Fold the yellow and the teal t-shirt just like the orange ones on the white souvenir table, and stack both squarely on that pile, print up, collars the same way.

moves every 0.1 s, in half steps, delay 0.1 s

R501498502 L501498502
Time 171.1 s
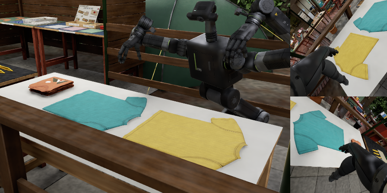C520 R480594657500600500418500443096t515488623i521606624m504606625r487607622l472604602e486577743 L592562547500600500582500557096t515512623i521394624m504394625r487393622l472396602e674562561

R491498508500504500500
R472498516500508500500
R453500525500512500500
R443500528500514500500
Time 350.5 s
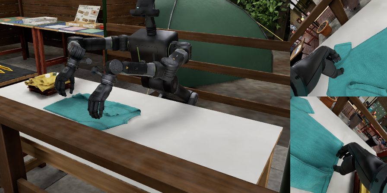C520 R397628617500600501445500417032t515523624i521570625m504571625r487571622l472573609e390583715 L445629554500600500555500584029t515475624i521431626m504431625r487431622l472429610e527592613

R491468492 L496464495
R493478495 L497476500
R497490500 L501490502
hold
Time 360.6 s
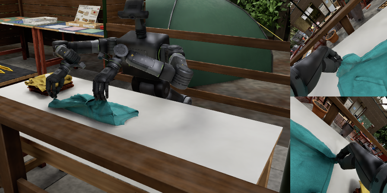C520 R385628603488598483446480418000t512553619i520551624m503557627r487548621l472551610e369588703 L449611557492599487555516582000t518446619i523440627m504449623r487451622l473450610e542594583

hold
hold
L501498502
hold
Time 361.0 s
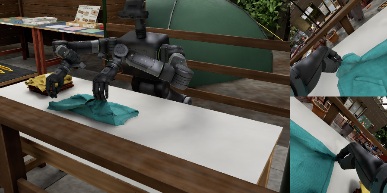C520 R385628603488598483446480418000t511553619i520549623m504557627r487548621l472551610e369588703 L449611557492599487554516582000t518446619i523440627m504449623r487451622l473450610e541594583

Rr500502500l500502500
L501498502
Ri499486493
Rt506513492i500490496m501488494
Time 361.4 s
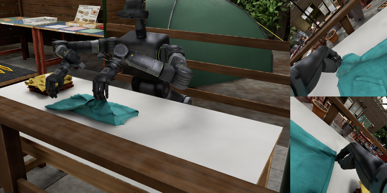C520 R385628603489598483446480418000t511553619i520549623m504557627r487550621l472553610e369588703 L449611557492599487554516582000t518446619i523440627m504449623r487451622l473450610e541594583

Rt504506496i500495498m500490495
Rt502498500i499500501m500493497
Rt501490503i500504502m500495498
Rt501491503
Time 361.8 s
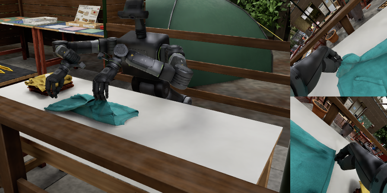C520 R385628603489598483446480418000t512551619i522550625m503556626r487550621l472553610e369588703 L449611557492599487554516582000t518446619i523440627m504449623r487451622l473450610e541594583

hold
R500498500t501493502i501502501r500501500
R496496490503500497500t501493502i501504501m501501500r500504501l500503500
R494496481506500495500t500490502i500507501m500506500r500509501l500505500
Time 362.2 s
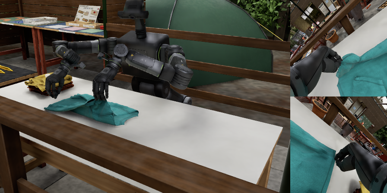C520 R385628602489598484446481418000t513542622i523554626m504553625r487552621l472553610e369587703 L449611557492599487554516582000t518446619i523440627m504449623r487451622l473450610e541594583

R493496474509500495500t500489502i500509501m500509500r500510500l500509500
R493498474509500495500i499506500r500508500l500506499
R492496475509500495500t501495501l500506500
R493496477506500495500t501497500i499502499m500503500r500503500l500505500
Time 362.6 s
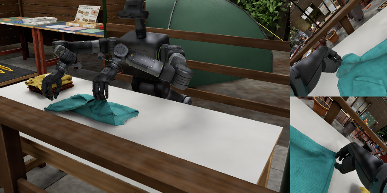C520 R383628598493599490445487417014t513532623i523562627m504561625r487561622l472561609e371587698 L449611557492599487554516582000t518446619i523440627m504449623r487451622l473450610e541594583

R494498478506500495500t501498500i499502499l500505500
R493500480506500495500t501497500i499503499m500503500r500503500l500504500
R493500480509500495500t501497501i499504499m500504500r500504500l500504500
R493502480509500495500t501496501i500504500m500504500r500504500l500504500
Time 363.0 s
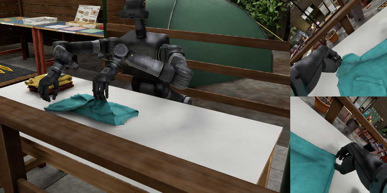C520 R382628593497600495445494417020t515529623i521564625m504564625r487564622l472567609e373586693 L449611557492599487554516582000t518446619i523440627m504449623r487451622l473450610e541594583

R494504481507500496500t500495501i500505500m500505500r500505500l500505500
R494508484505500496500
R498508489503500497500t500496500i500504500m500504500r500505500l500504500
R498508494r500502500
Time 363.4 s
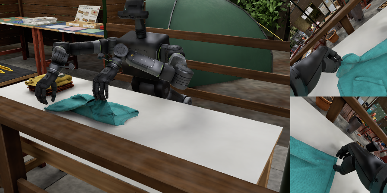C520 R380629589500600500445500417030t515524625i521569625m504569625r487570622l472572609e375586688 L449611557492599487554516582000t518446619i523440627m504449623r487451622l473450610e541594583

R500510497t500497500i500503500m500503500r500503500l500503500
R499512498t500497500
R502512499t500497500i500503500m500503500r501503500l500503500
R500512500t500497500l500503500e502500496
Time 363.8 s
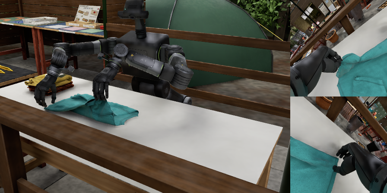C520 R380632588500600500445500417037t515521624i521573625m504573625r487573622l472575609e376587687 L449611557492599487554516582000t518446619i523440627m504449623r487451622l473450610e541594583

R500512500i500502500m500502500r500502500
R500510500
R501506502
R501502502
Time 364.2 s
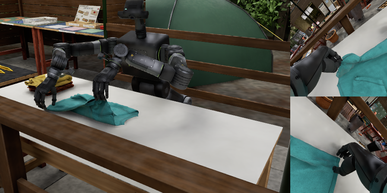C520 R380635588500600500445500417041t515519624i521575625m504575625r487575622l472578609e376588687 L449611557492599487554516582000t518446619i523440627m504449623r487451622l473450610e541594583

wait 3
R501498502
R501502502
R501504502
R501506502
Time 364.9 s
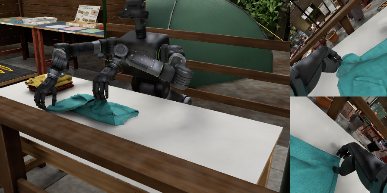C520 R380635588500600500445500417041t515519624i521575625m504575625r487575622l472578609e376588687 L449611557492599487554516582000t518446619i523440627m504449623r487451622l473450610e541594583

R501506502
R500506503
R500506503
R500506503
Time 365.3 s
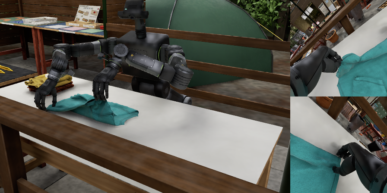C520 R380637588500600500445500417041t514519624i521575625m504575625r487575622l472578609e376589687 L449611557492599487554516582000t518446619i523440627m504449623r487451622l473450610e541594583

R501508502
Rt500501500r500499500l500499500
R501506504t501506500i500498500m500499500r500495500l500495500
R504506507t502515497i499493499m500497499l500494500
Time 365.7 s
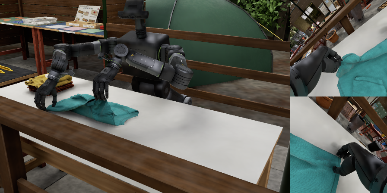C520 R380637588500600500445500417041t514519624i521575625m504575625r487575622l472578609e376589687 L449611557492599487554516582000t518446619i523440627m504449623r487451622l473450610e541594583

R504508510t503527493i499487497m500493498r500496500
R504506507t504537486i499481495m501489497r500497500l500497500
R504504507t503529488i500484495m501490498r500496500l500497500
R505502509t502515494i500489497m500492499r500495500l500495500
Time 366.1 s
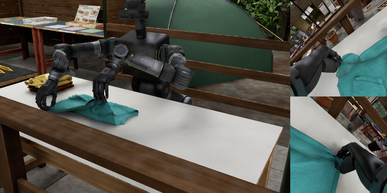C520 R381638589500600500445500417007t517543618i520562623m504568623r487570622l472572609e375590687 L449611557492599487554516582000t518446619i523440627m504449623r487451622l473450610e541594583

R506502510t502511496i500488497m500494500r500494500l500494500
R506504510t501508497i500488497r500495500l500494500
R505506509t501510496i499486496m500494499r500495500l501495500
R505506509t501507498i499488497m500495499r500496500l501496500
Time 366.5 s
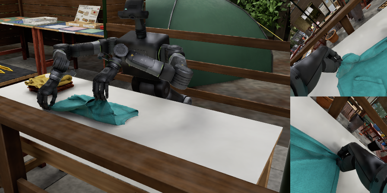C520 R382638590500600499445499417000t517549617i521562624m504562623r487563622l472565609e375590688 L449611557492599487554516582000t518446619i523440627m504449623r487451622l473450610e541594583

R506508510t501512495i499485496m500494499r500497500
R505508512t502511495m500494498r500497500l500498500
R506508513t502517491i500481493m500492497r500497500l500498500
R506508513i500481493m501491497l500498500
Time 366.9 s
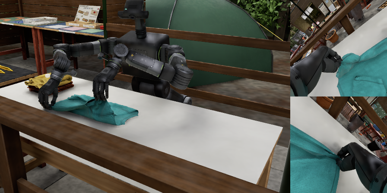C520 R382637591500600499445499417000t517548619i520562625m504561624r487559622l473561609e374590689 L449611557492599487554516582000t518446619i523440627m504449623r487451622l473450610e541594583

R506508510t503519489i499480492l500498500
R508508509t502520489i498479492m501491497r500499500l500498500
R506508510m500491496r500498500
Ri500478492
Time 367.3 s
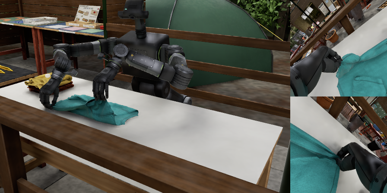C520 R383637592500600499445499417000t517549619i520562625m505560625r487557622l473559609e374590690 L449611557492599487554516582000t518446619i523440627m504449623r487451622l473450610e541594583

Rt503521488m500490496l500499500
Ri500477491r500499500
Rl500498500
Rt502522488i499477491m501491496r500499500
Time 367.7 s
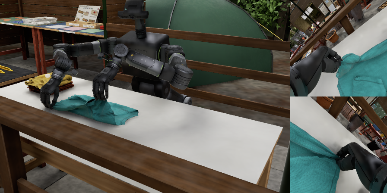C520 R384637593500600499445499417000t517549619i520562625m503558624r487555622l473557609e374590691 L449611557492599487554516582000t518446619i523440627m504449623r487451622l473450610e541594583

hold
Ri501476491
Rt502522487m501491496r500499500l500499500
Rm501491496
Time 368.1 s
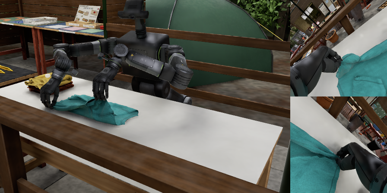C520 R383637593500600499445499417000t518550620i522562626m504557624r487554622l473556609e374590691 L449611557492599487554516582000t518446619i523440627m504449623r487451622l473450610e541594583

Rt502523486r500499500
Ri498476490
R503508503r500499500
R503506503i499475490 L503498503
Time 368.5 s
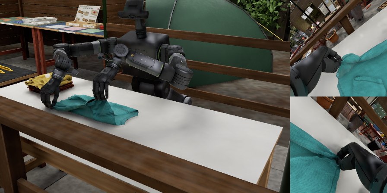C520 R384637593500600499445499416000t517549620i519562626m504556624r487553622l473555609e374590691 L449611557492599487554516582000t518446619i523440627m504449623r487451622l473450610e541594583

R500502506501500502500 L504498507498500501500
R500498506500500503500 L505498509
R499496508497500503500m501491496l500499500 L506498510498500501500
R501490507495500504500 L508498512497500503500
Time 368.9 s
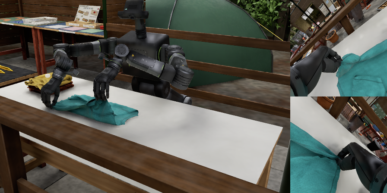C520 R384637593499600498445498416000t517549620i517562626m504556624r487552622l473555609e374590691 L450611558491599486554516582000t518446619i523440627m504449623r487451622l473450610e542594583

R504486507495500504500 L509500513
R505484506494500505500t503524486 L509500513497500503500
R505484506494500505500 L509502513
R507484508493500504500 L509504516497500503500
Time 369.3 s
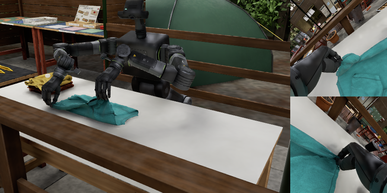C520 R384635594495600494445493417000t517549620i517562626m504556625r487552622l472554609e373589693 L451611561489598484554519582000t518446619i523440627m504449623r487451622l473450610e545595583

R505484509493500504500r500499500 L510504515
R506484510491500505500 L510504515497500503500
R508484512490500506500 L510506515497500503500
R508486512490500506500 L509506516496500501500
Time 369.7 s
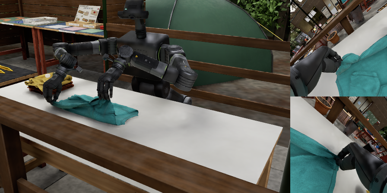C520 R385632595493599489446487417000t517549620i516562626m504556625r487552622l472554609e372589695 L453613563488598483554521582000t518446619i523440627m504449623r487451622l473450610e547596583

R508488512492500507500 L509506513496500501500
R506488510494500505500 L508506512
R505490509494500502500 L506506510498500501500
R502494506496500501500
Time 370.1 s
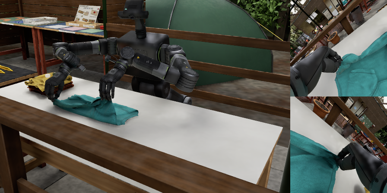C520 R386630597489598484446480418000t517549620i516562626m504556625r487552622l472554609e371589698 L454614565487597480554524581000t518446619i523440627m504449623r487451622l473450610e549598584

R503498503498500501500
hold
hold
hold
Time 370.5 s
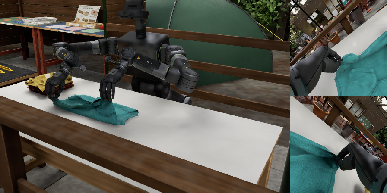C520 R387629597488598482446479418000t517549620i516562626m504556625r487552622l472554609e371589698 L455614566487597480554524581000t518446619i523440627m504449623r487451622l473450610e549598584

hold
R501498504498500501500 L504500507498500501500
R504498507497500503500 L506504510
R505500509494500502500 L509510513497500503500
R505500509494500502500 L510510515
R505500509494500502500 L512512516497500503500
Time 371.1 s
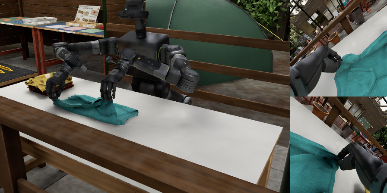C520 R387629598487597481447476419000t517549620i516562626m504556625r487552622l472554609e370590699 L455615567486597479553525581000t518446619i523440627m504449623r487451622l473450610e550599584

R505500509495500504500 L512512516
R506502510495500504500 L510516518496500501500
R506502510493500504500e498500507 L510516518496500501500
R506502510493500504500 L512518516497500503500
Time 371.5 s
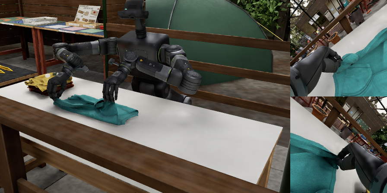C520 R388630600485596477447472420000t517549620i516562626m504556625r487552622l472554609e370591701 L457618570485596477553528580000t518446619i523440627m504449623r487451622l473450610e553601585

R506502510493500504500 L512516516497500503500
R508504509495500504500 L512518516497500503500e514506504
R506504510495500504500 L510518518497500503500
R506504510495500504500 L510518515497500503500
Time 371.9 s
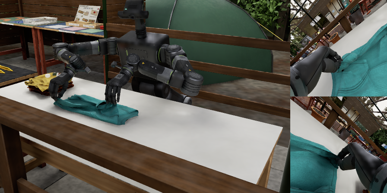C520 R389631601482594473448467421000t517549620i516562626m504556625r487552622l472554609e369592703 L460623574483595475552531579000t518446619i523440627m504449623r487451622l473450610e556603586

R506504510494500502500 L509520513496500501500
R505504509494500502500 L509518513496500501500
R505506509494500502500 L508518512
R504506507 L506514510498500501500
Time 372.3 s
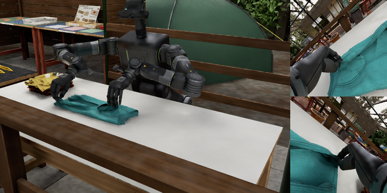C520 R390632603480593469449464422000t517549620i516562626m504556625r487552622l472554609e369593704 L461627576482594472552533579000t518446619i523440627m504449623r487451622l473450610e558605586

R505504506497500503500 L505512509498500501500
L502506506
L503502503
hold
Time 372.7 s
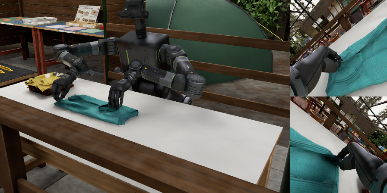C520 R390633604479592467449461423000t517549620i516562626m504556625r487552622l472554609e369595705 L462629577481594472552534578000t518446619i523440627m504449623r487451622l473450610e559607587

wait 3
R501498502 L501500502
R501500502 L503504503
L502506506
R501500502 L502506506
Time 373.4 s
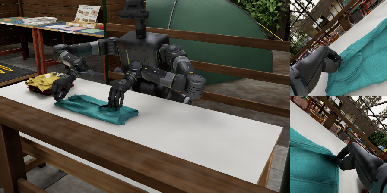C520 R390633604479592467449461423000t517549620i516562626m504556625r487552622l472554609e369595705 L462630577481594472552534578000t518446619i523440627m504449623r487451622l473450610e559607587

L502504506
R503500503 L504504505
L504502505502500499500
R504498505t503521488i503476491 L502502506t502480487
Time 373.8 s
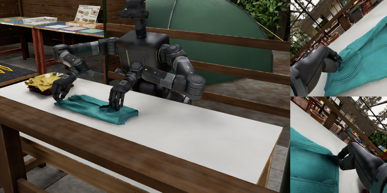C520 R391634604479592467449461423000t517549620i516562626m504556625r487552622l472554609e369595705 L463631578481594472552534578000t518446619i523440627m504449623r487451622l473450610e560608587

Rt501514493i503480493m500494497 L502500506t501487493i497522491m501504498r500498500l499498500
R501498504t501512495i503481494m500495498 L502500506502500499500t499504501i497511496m500498500r500494500l499494500
R502498506t500506497i503485495m500496498r500502500l500501500 L504498505503500497500t497517505i497502498m500493501r500492500l499488501
R504496507502500499500t498495502i502492498m501501500r500506500l500505500 L504498505504500499500t496518506i495503499m500494502l500494500
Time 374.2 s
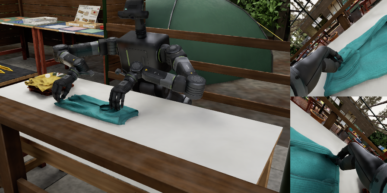C520 R391634604479592467449461423000t518549620i519562627m503556625r487552622l472554609e369595705 L463632579482594473552533579000t519447619i526441627m504449624r487449622l472448609e560608587

R504496507t497485504i501498499m501505501r500508499l500508500 L502498506506500498500t497526507i497499498m500488503r500492500l501493499
R504496507502500499500i500498499m500504501r500506500 L504498507505500496500t497518504i498500499r500496500l501498499
R505496506503500497500t497483502i500504499m500508500r500508500l500507500 L504496507506500495500t499509500i500494499m500493500r500494500l500493500
R505496506t499494501i500502500m500502500r500503500l500502500 L504496507507500496500t500499499i500498500m500500499r500498500l500498500
